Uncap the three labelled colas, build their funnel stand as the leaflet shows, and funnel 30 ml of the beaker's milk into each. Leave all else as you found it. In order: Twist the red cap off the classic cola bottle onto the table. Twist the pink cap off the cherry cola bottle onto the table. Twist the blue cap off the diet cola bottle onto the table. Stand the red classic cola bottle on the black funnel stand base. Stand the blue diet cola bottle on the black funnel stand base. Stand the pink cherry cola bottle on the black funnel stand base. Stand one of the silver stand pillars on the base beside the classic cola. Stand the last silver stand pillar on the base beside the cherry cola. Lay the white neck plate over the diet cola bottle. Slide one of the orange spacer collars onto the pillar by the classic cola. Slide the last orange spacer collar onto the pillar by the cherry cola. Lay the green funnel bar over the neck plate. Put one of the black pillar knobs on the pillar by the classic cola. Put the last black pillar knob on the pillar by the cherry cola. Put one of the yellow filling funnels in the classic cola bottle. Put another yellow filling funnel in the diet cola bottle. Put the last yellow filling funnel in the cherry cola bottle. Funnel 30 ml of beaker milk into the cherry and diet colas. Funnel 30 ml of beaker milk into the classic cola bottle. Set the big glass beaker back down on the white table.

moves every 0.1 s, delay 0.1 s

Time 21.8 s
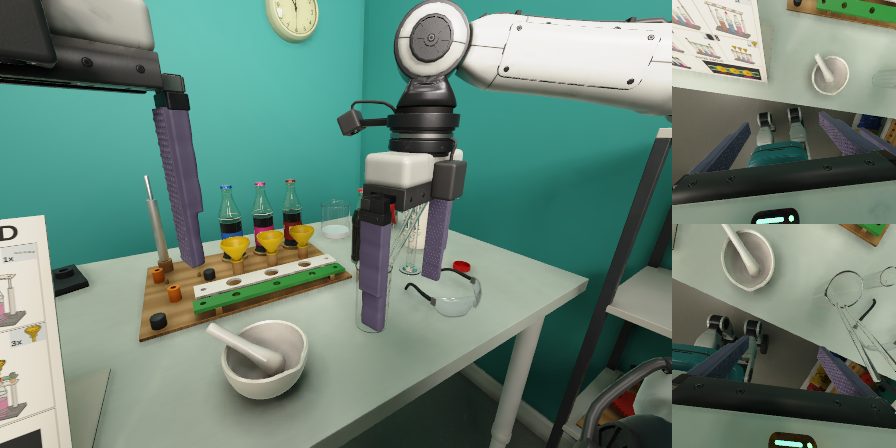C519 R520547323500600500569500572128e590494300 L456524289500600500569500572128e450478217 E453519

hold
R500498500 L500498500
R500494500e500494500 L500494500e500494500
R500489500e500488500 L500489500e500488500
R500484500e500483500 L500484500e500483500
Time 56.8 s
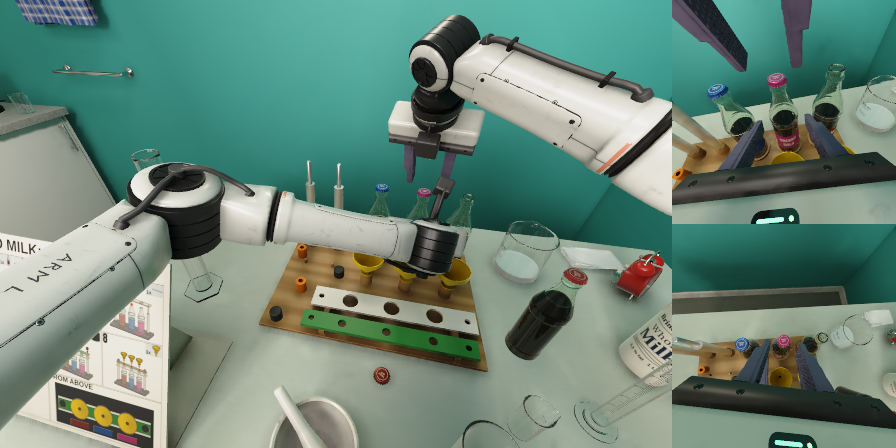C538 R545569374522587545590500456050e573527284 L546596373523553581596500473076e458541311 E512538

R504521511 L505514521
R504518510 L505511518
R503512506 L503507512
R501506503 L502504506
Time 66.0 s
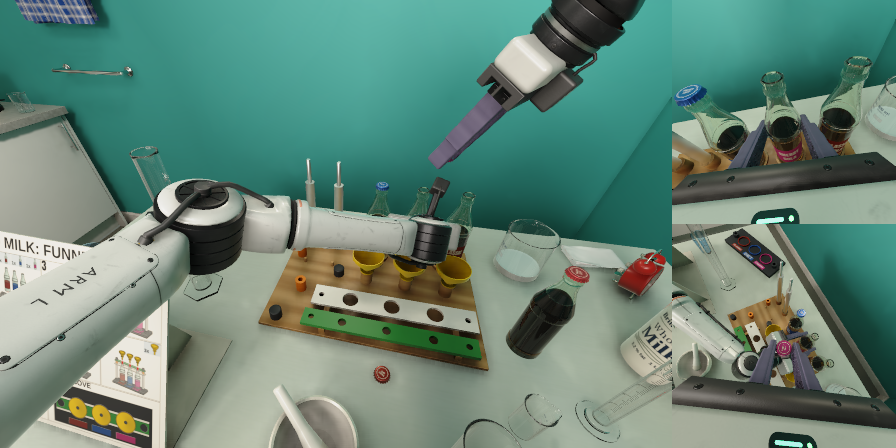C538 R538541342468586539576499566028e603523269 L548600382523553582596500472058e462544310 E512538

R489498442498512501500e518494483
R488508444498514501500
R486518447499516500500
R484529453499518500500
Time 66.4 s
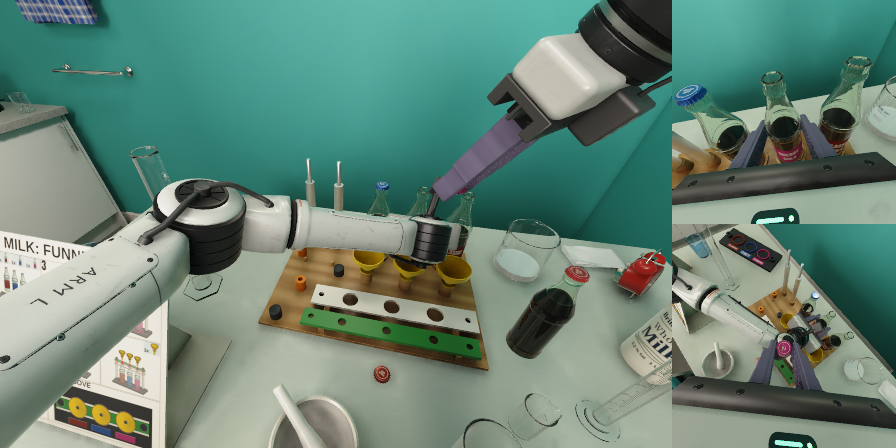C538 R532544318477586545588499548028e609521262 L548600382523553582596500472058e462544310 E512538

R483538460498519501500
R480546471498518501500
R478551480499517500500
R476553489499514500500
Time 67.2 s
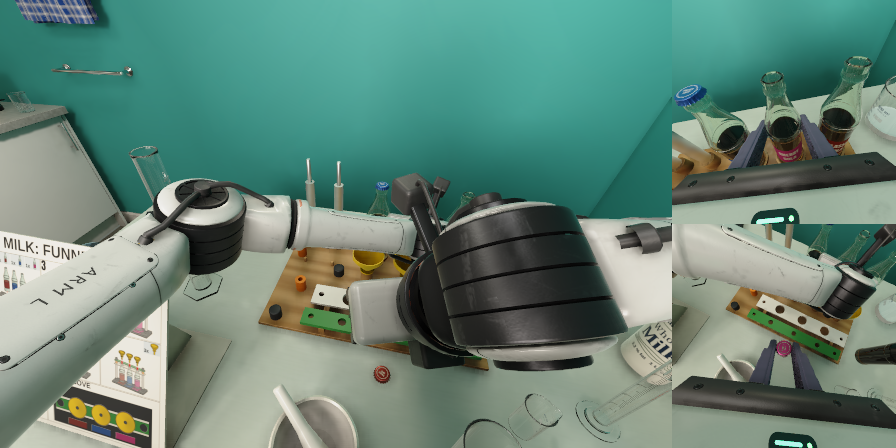C538 R512586305497587550600499507028e589531279 L548600382523553582596501473058e462544310 E512538

R474551514
R476553515
R481553514500499501500
R488549509e492526500
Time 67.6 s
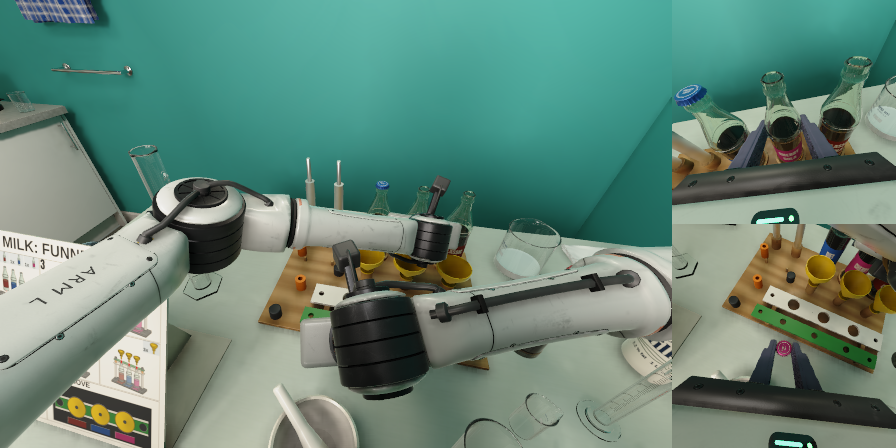C538 R502610311498587549600499505028e578544283 L548600382523553582596500472058e462544310 E512538

R495542504501499501500e496521498
R499531501e499515498
R500520500
R500511501
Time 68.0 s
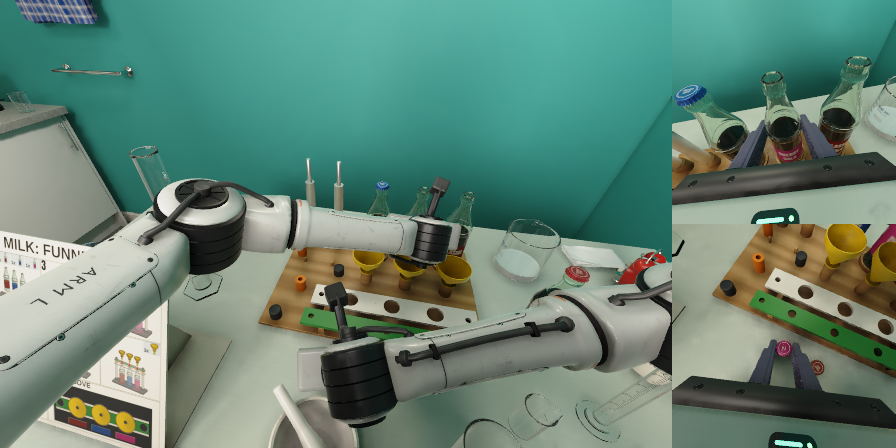C538 R501624312497586550600500506028e577552282 L548600382523553582596501472058e462544310 E512538

R500506501
hold
hold
hold
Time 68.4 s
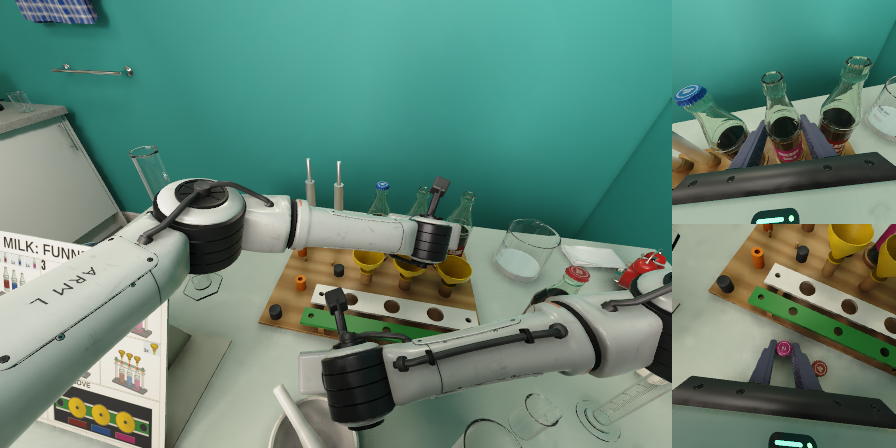C538 R501626312497586550600500506028e577553282 L548600382523553582596500472058e462544310 E512538

R500500500500500500514 L500500500500500500515
hold
hold
hold
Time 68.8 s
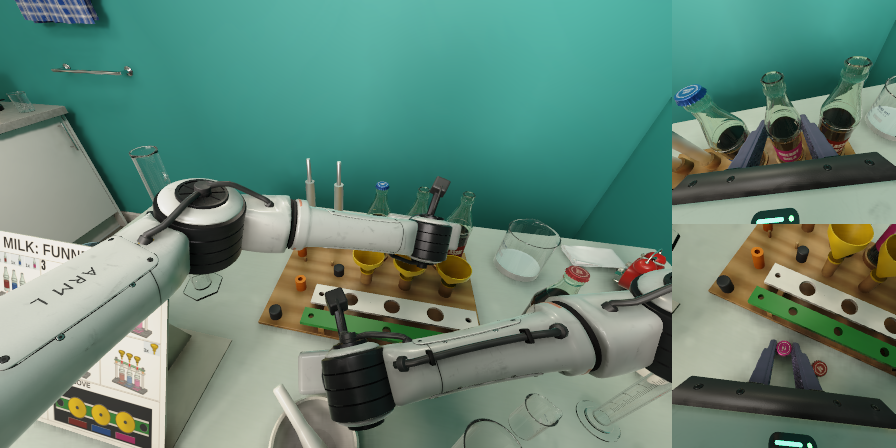C538 R501626312497586550600500506042e577553282 L548600382523553582596501472058e462544310 E512538

hold
hold
hold
hold
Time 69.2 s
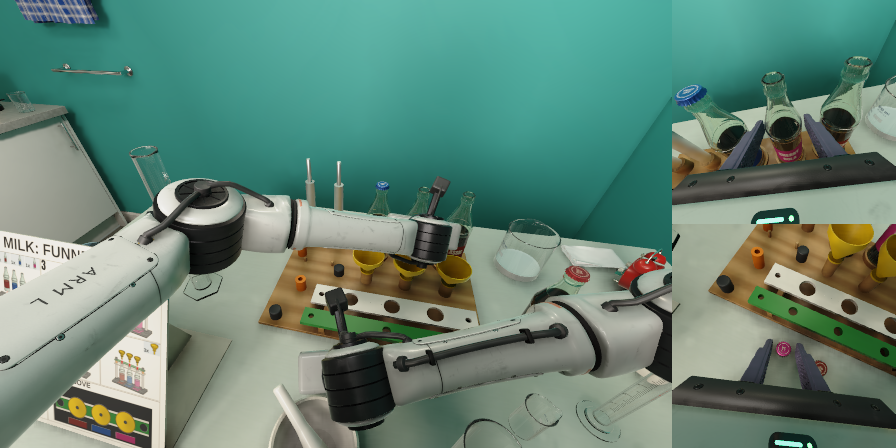C538 R501626312497586550600500506042e577553282 L548600382523553582596500472073e462544310 E512538

R500495500 L499498496
R500489499 L497494491
R501481498 L495489484
R502474496500499500508 L494485478
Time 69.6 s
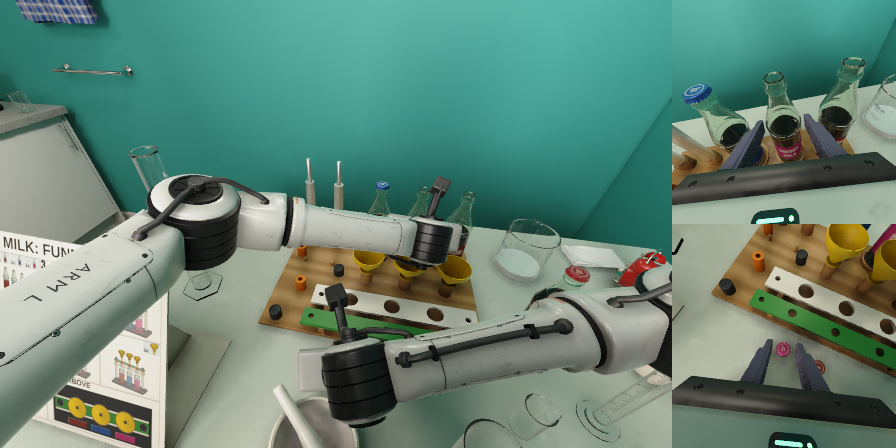C538 R501621312497586550600500506042e577550282 L547598377523553582596500472073e459542311 E512538

R506465487501497500500 L492483475500501500500
R511457480503495500500e516474498 L488483475500503500503
R515451481504494500500e521470495 L476484480499510500500
R517448487503494500500e526469492 L463485486498517501500
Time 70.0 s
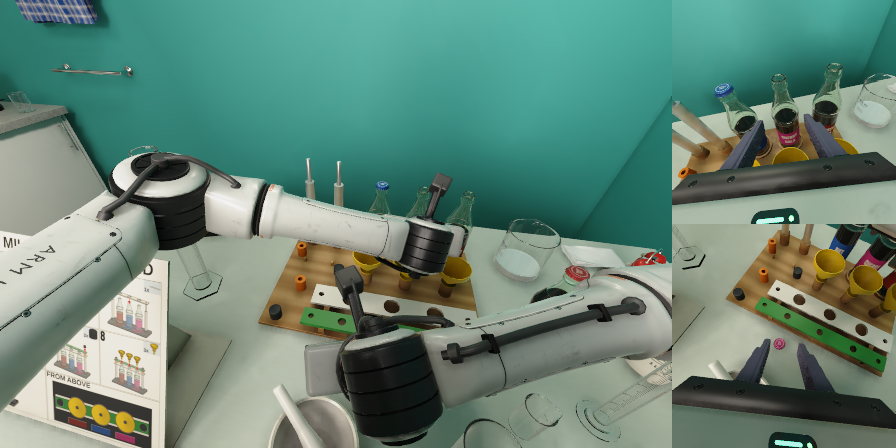C538 R505603305493584553599500513050e584541281 L540591367529553580594500465073e447536313 E512538

R517446497503495500500e526468488 L454488494498521501500
R518446506503496500500e527469485 L454494502498523501500
R517446516502497500500 L464504517499522500500
R515448525502499500500 L477513529501518499500
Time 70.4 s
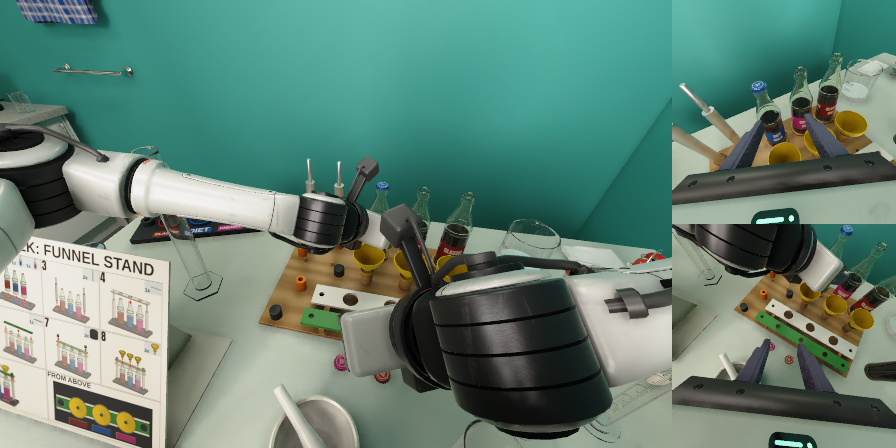C538 R513579307489582556598500520050e596527275 L522588369553555565578500437076e416530311 E512538

R514453533502502501500 L488515527501512499500
R513457538503503501500 L496511516501506499500
R511460543503505500500 L500504507
R509465547502508500500
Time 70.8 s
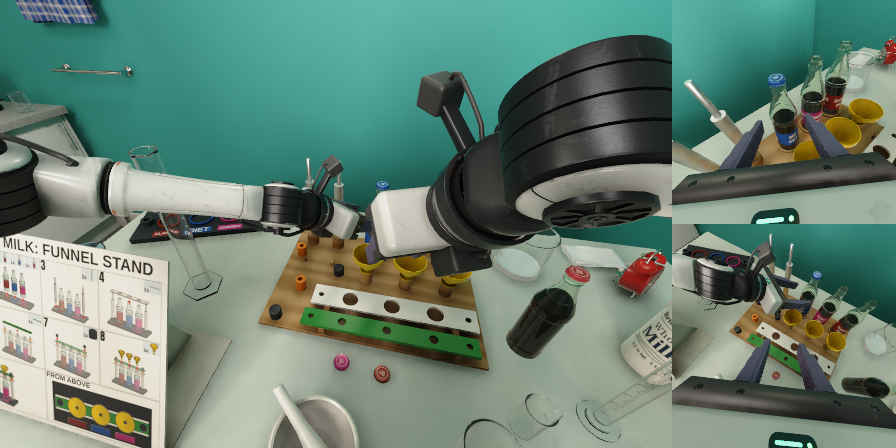C538 R519559323490580559599500516050e598520272 L519592377561553559570500428076e412532310 E512538

R505471551502511500500e480484508 L500500500500500500500
R503477554503514500500e473485511 L500501500
R501485556503517500500e464489515
R499495557503520500500e456494517
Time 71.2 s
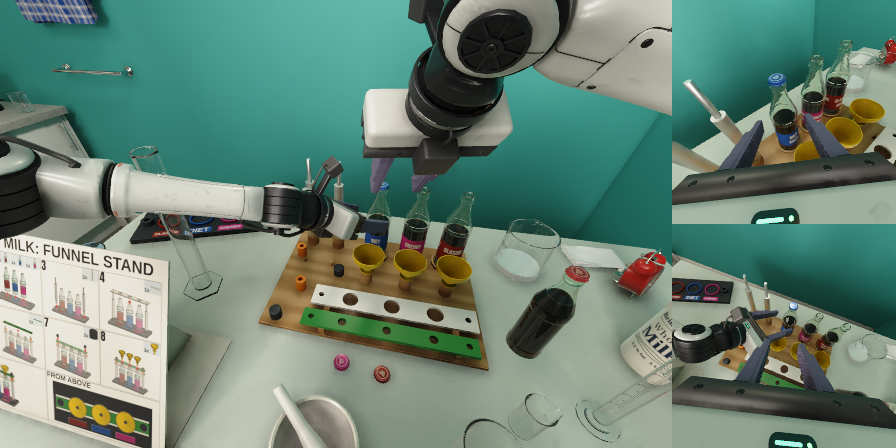C538 R521549346503579561600500495050e586514277 L519593377561553559569500428076e412532310 E512538

R497508555503522499500e450500517
R496519550503522499500e446506516
R498529543503520500500
R501535535503516500500
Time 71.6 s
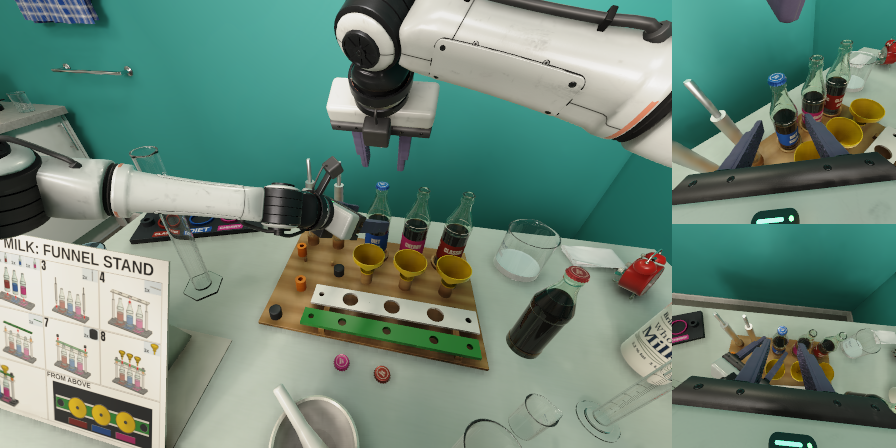C538 R520556368523578558593500464050e564516284 L519593377561553559570500428076e413532310 E512538

R503530525502509499500
R503520515
R502510507501501500500
R500504502
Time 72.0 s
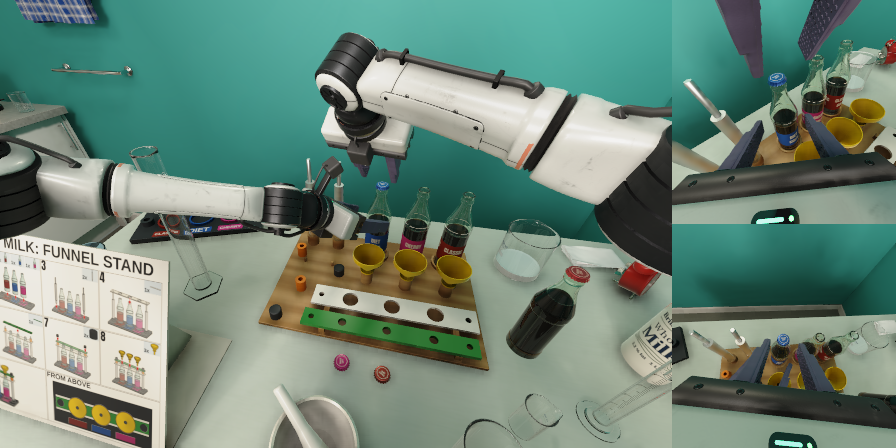C538 R522565376529577557590499456050e556522286 L519592377561553559570500428076e412532310 E512538

R499501500501500500500
hold
hold
R501504502 L502502502
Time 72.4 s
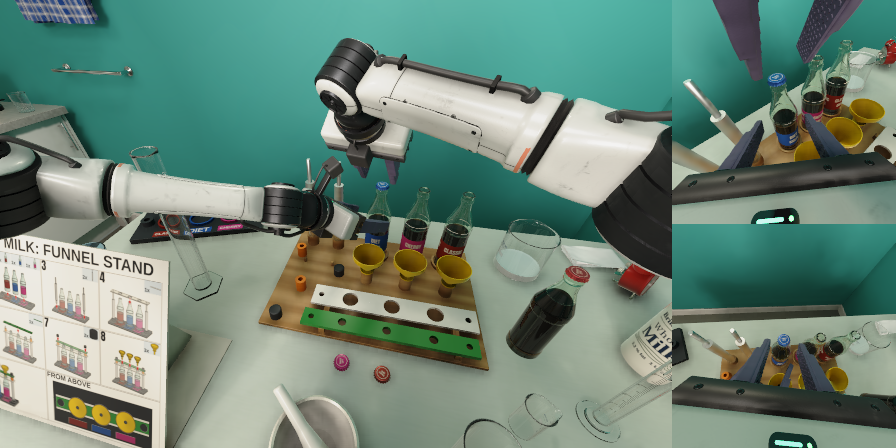C538 R522565376529576558590500456050e557522286 L519592377561553559570500428076e412532310 E512538

R502508505 L505506506
R503514509 L511511510
R504518512 L515514514
R505518513 L515514514
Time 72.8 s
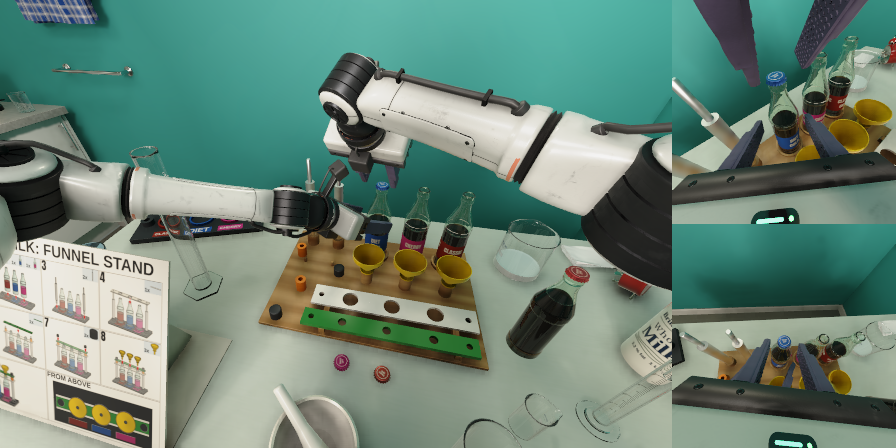C538 R523571379529577558590500456050e555525286 L523597381561553559569500428076e418535312 E512538

R505515511 L512511513
R504510507 L508507509
R502505504 L504504504
R501502502 L502502501
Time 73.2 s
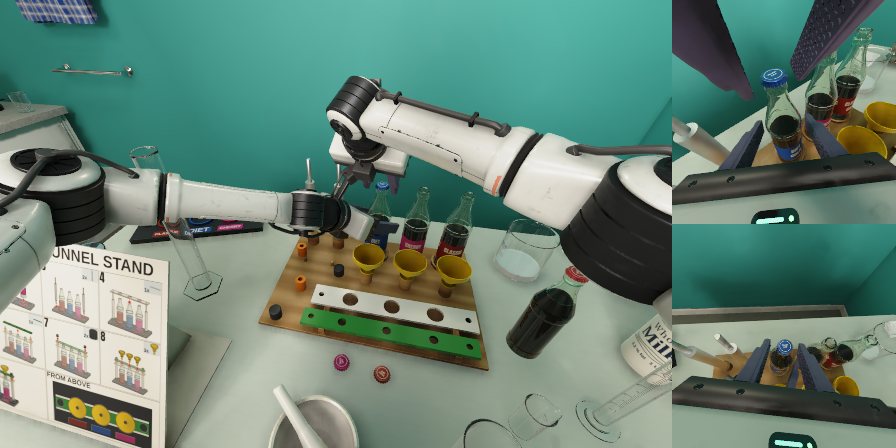C538 R525575383529577558590500456050e554528287 L527600385561553559569500428076e424537313 E512538

hold
hold
R500500500500500501468 L500500500499501500473
hold
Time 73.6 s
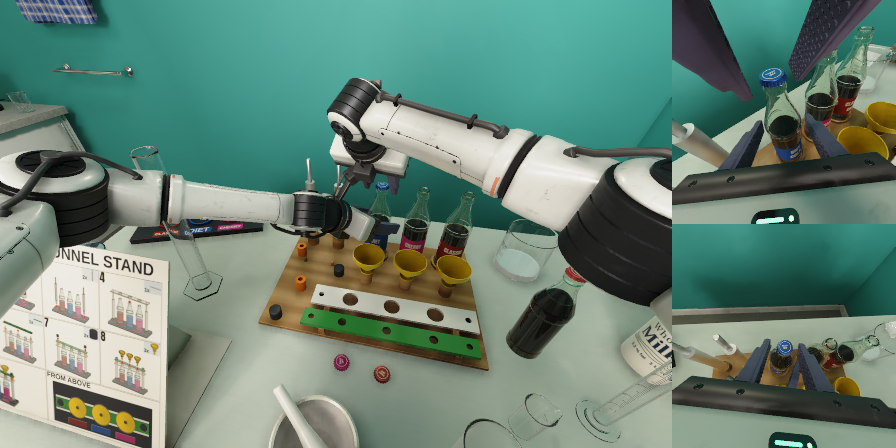C538 R525576383528577558590500456050e554528287 L528601385561553558569500428076e425537313 E512538

R500500500500500500500 L500499500500500500500
L500500500
hold
hold
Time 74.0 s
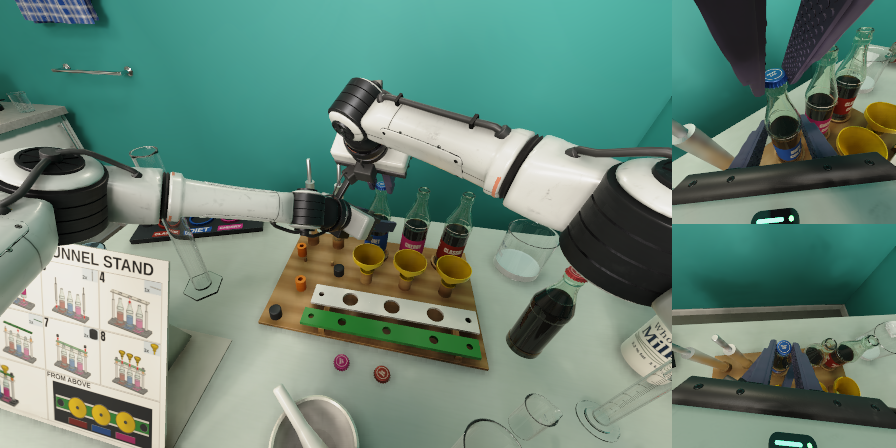C538 R525576383528577558590500456028e554528287 L528600385561553558569500428058e425537313 E512538

hold
hold
R499500500500496500500
R499499500500492500500
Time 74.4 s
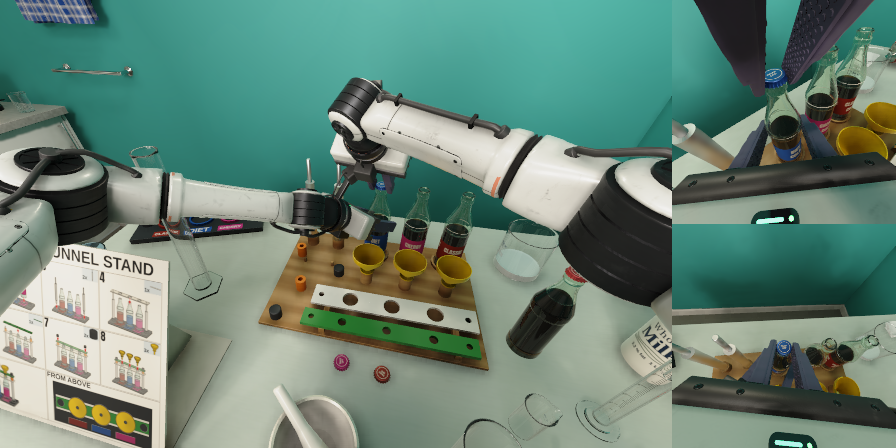C538 R525576383528577558590500457028e555528287 L528600385561553559569499428058e425537313 E512538

R499499500500486500500e527497498
R498499500500479500500
R498499500500475500500
R498500500500473500500
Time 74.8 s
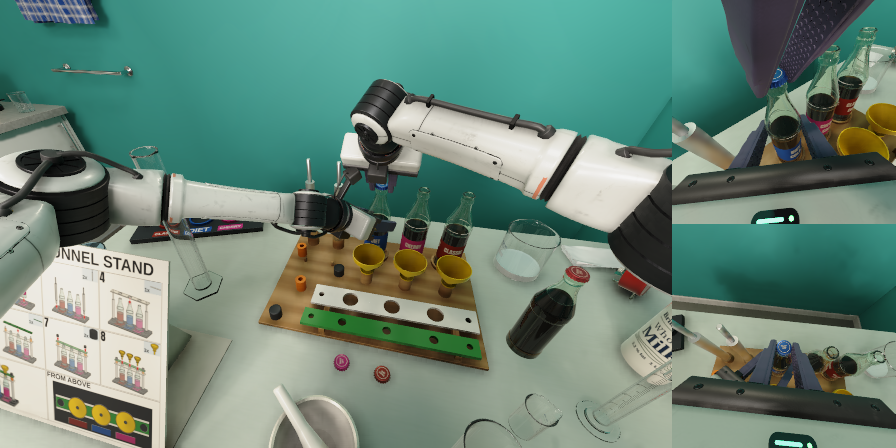C538 R525576383512577563598500482028e568529285 L527600385560553559570500429058e425537313 E512538

R498500500500473500500
R498500499500474500500
R498500500500475500500e521504494
R497500500500475500500
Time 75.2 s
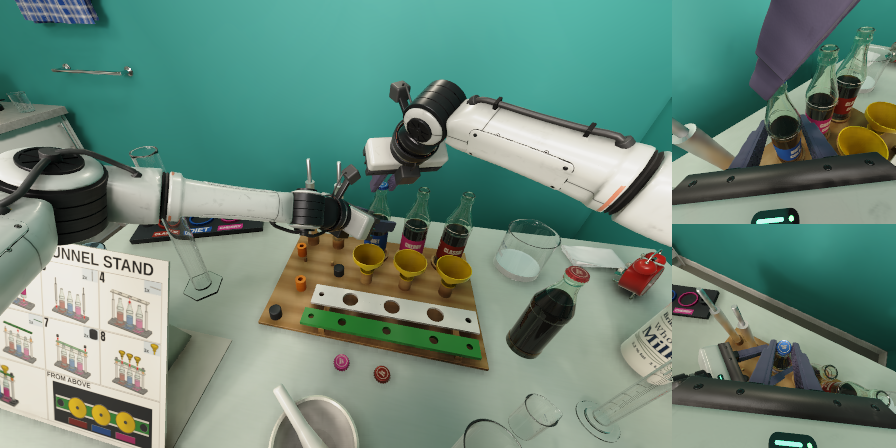C538 R524575383486577563598500522028e581531282 L527600385561553558569500428058e424536313 E512538

R497500499500475500500
R497500499500475500500
R497500499500476500500
R497500499501479500500
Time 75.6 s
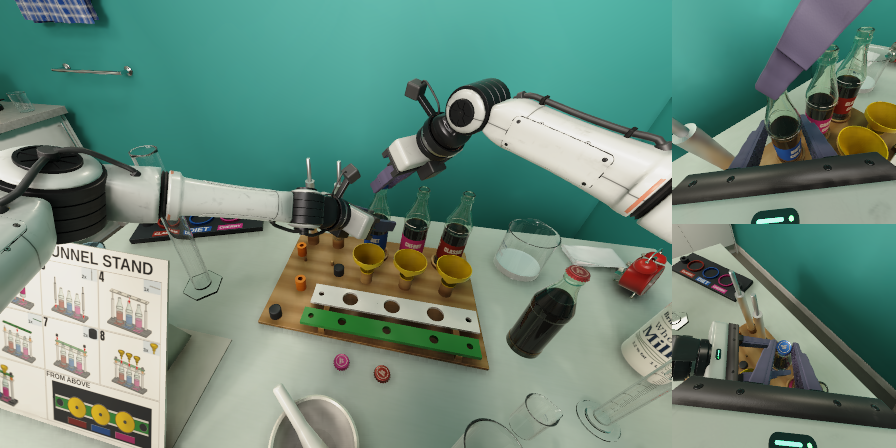C538 R524575383463577553583501556028e583535281 L527600385561553558569500428058e424536313 E512538

R497501499501485500500
R497501499500490500514
hold
hold
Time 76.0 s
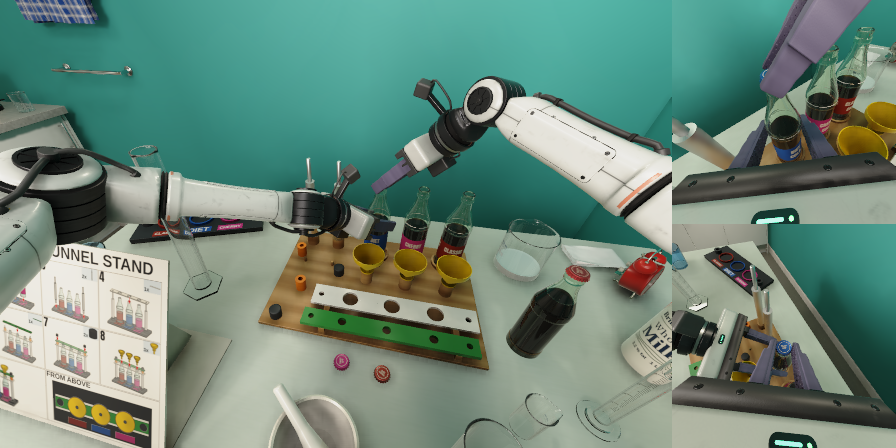C538 R524575383455576547572500569028e581537282 L527600385561553558569499428058e424536313 E512538

hold
hold
hold
hold
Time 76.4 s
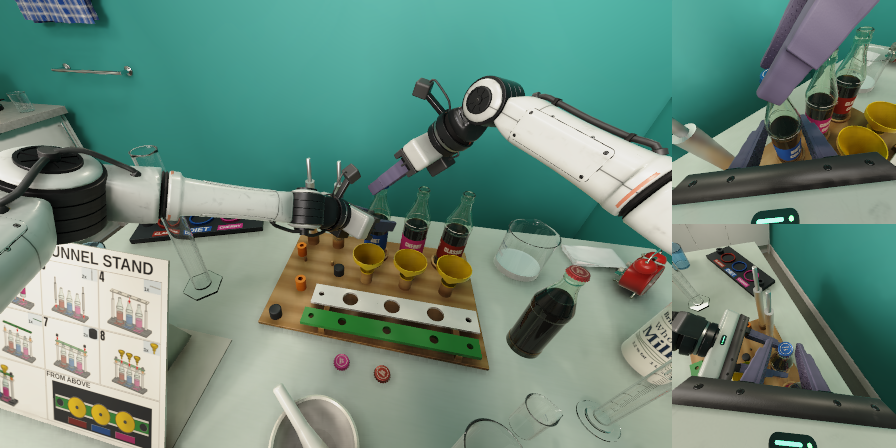C538 R523575383455576547572500569042e581537282 L528600385561553558569500428058e425536313 E512538

hold
hold
R501500500500503500500
R501500500500507500500
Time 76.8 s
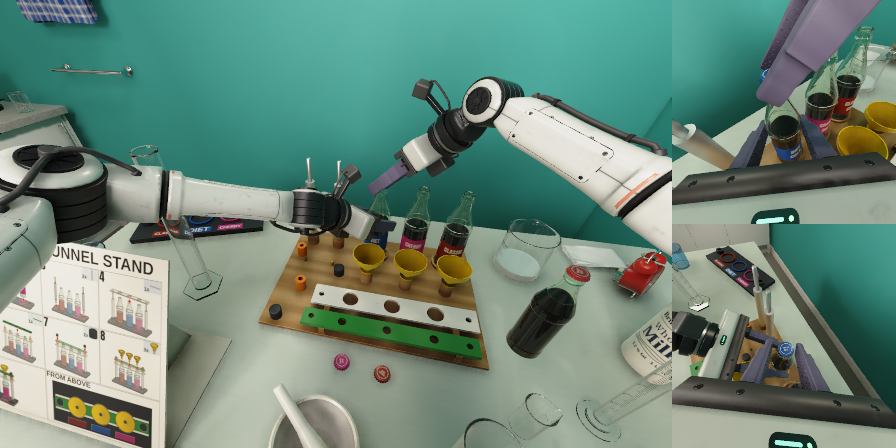C538 R523575383456576548574500568042e582537282 L528600385561553558569500428058e425536313 E512538

R501500501500514500500
R502500501500520499500
R501500500500523500500e502487500
R501500500499524500500
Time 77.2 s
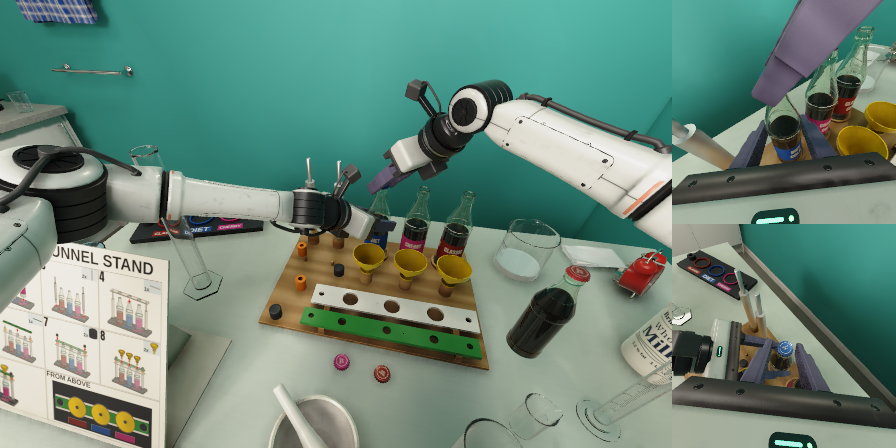C538 R524575383471576558589500545042e584534281 L528600385561553558569500428058e425536313 E512538

R501500501499525500500
R501501501500525501500
R501500500500525501500
R501500500500525500500
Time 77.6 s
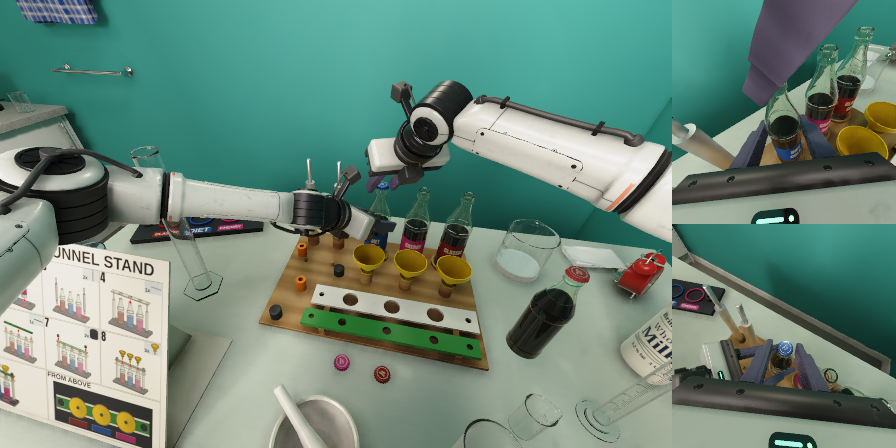C538 R524576383494577564600500509042e578530283 L527601385561553558569500428058e425536313 E512538

R501500500500525500500
R501501500500525500500e467492505
R501500500500524500500
R501499499500521500500
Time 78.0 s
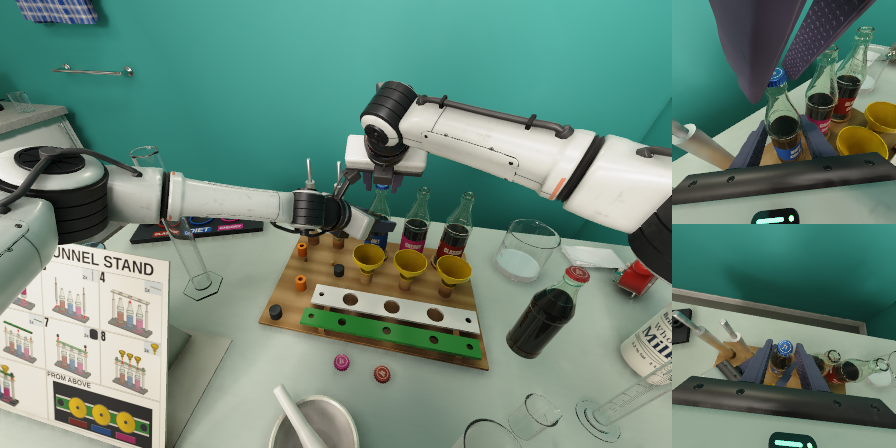C538 R525575383518576562596500472042e563527286 L528600385561553558569500428058e425536313 E512538

R501501499499516500500
R501501500500510500476
R500501500500504500500
R501500500500501500500
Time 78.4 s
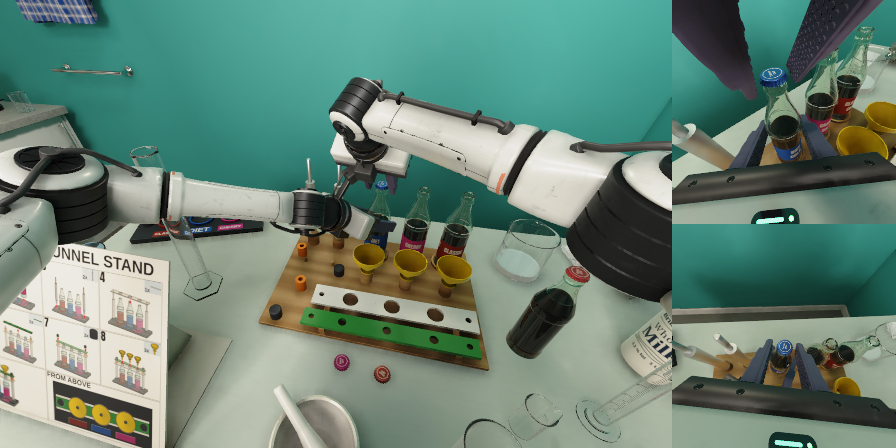C538 R525576383528577558590500456038e554527286 L528600385561553558569500428058e425536313 E512538

hold
hold
hold
hold
